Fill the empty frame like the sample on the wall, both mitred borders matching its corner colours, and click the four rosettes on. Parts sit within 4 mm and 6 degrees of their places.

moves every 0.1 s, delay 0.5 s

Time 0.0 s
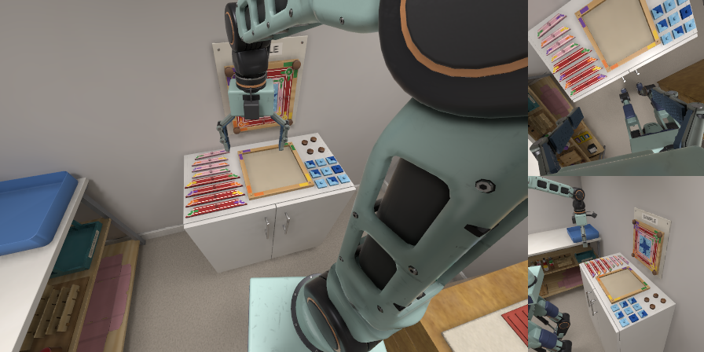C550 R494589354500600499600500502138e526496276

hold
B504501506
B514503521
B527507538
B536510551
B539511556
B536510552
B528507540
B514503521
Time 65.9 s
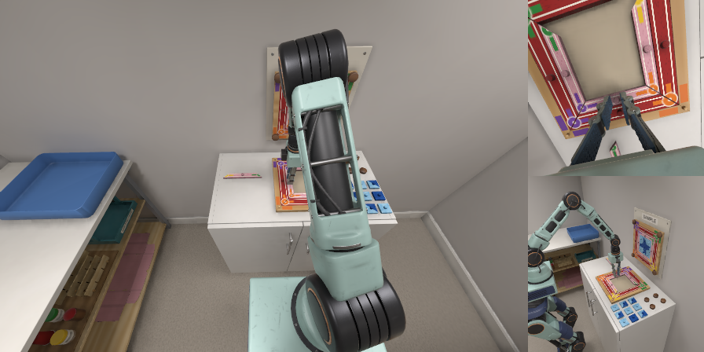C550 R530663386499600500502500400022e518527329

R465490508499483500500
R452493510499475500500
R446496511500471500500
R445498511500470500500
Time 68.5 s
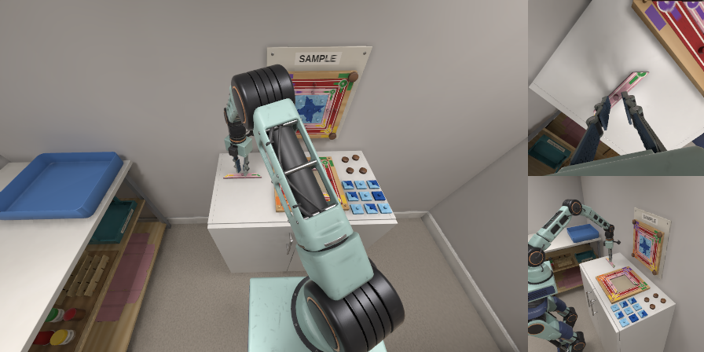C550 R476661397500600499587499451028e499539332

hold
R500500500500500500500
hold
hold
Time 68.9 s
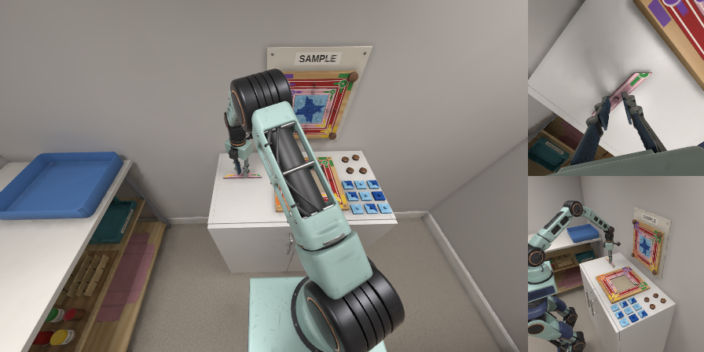C550 R475665397500600499587499451028e499541333

hold
R500498500
R500487500
R502476500500499500500
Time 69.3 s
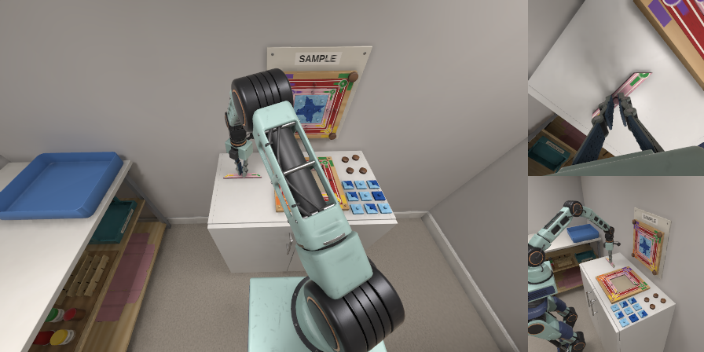C550 R475665397500600499587500451012e499541333

R515476499500495500500
R530481497500489500500
R544486496500482500500
R553489495500476500500
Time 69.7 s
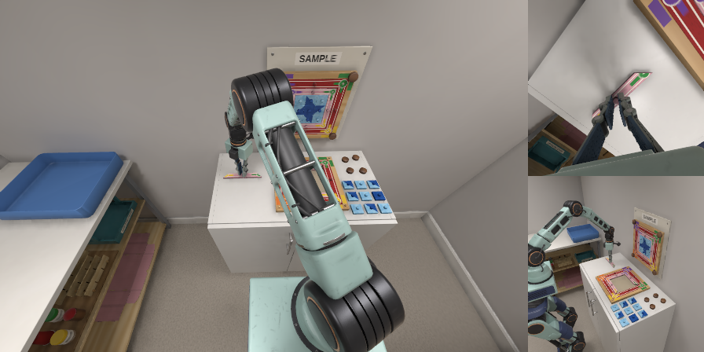C550 R476664397500600499587500451012e499541333

R556493494499473500500
R557496494499472500500
R557498495500472499500
R556499495500473499500
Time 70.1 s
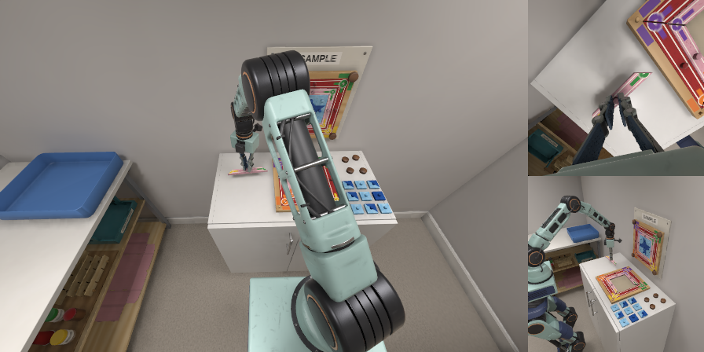C550 R484655396500600500593500463012e504533330

R556499495500473500500
R557501494499472500500
R558502494499472499500
R557502495500473499500
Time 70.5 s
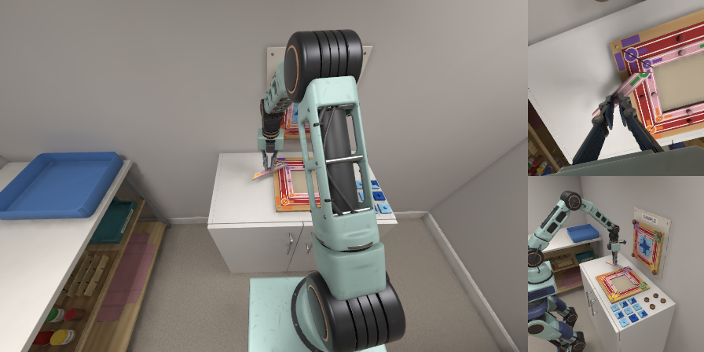C550 R506652394499600499600500498012e521525328

R557503494500472500500
R555505494500473500500
R549508495500476500500
R538510496500479499500
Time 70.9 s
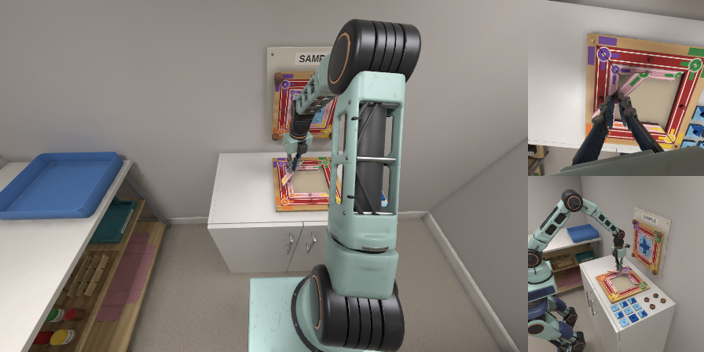C550 R534652391500600499590501544012e537523327

R526508498500485499500
R514505499500492499500
R506503499
R501501500
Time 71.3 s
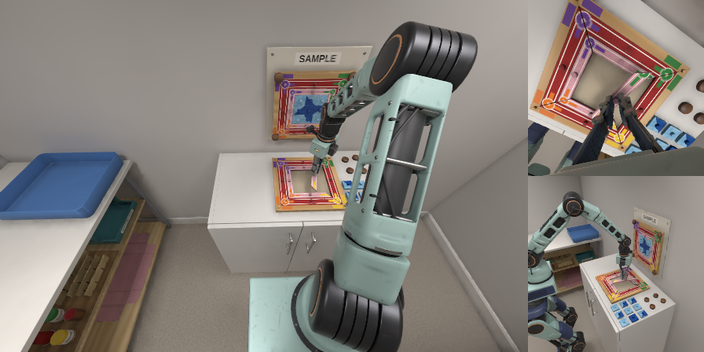C550 R559654388500600499565501576012e553524325

R499500500500500500500
hold
hold
R500500500
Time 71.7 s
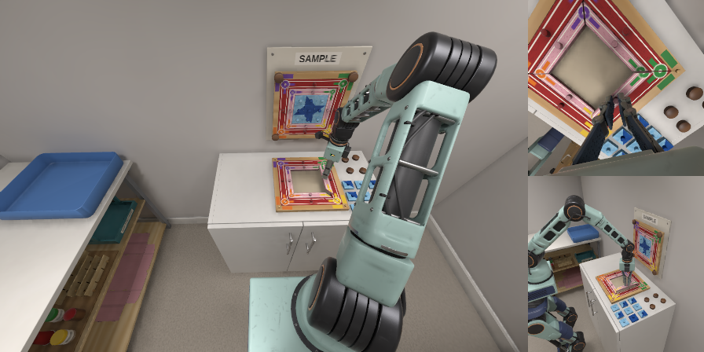C550 R569657387501600499549501587012e562527324

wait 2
R500503500
R499506499501500501500
R499507499
R500505500
R500504501
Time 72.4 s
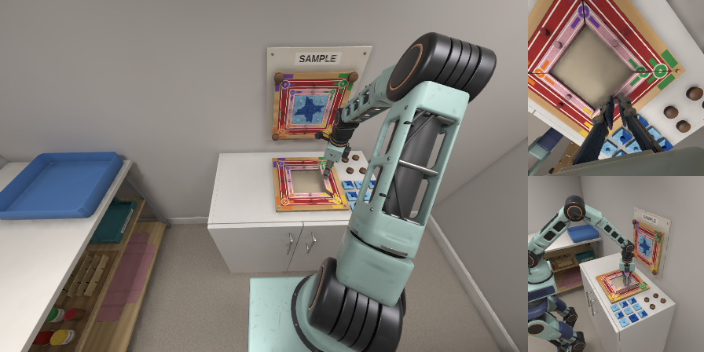C550 R569657387501600499549501587012e562527324

R500504500
R500504499
R500504500
R500504500
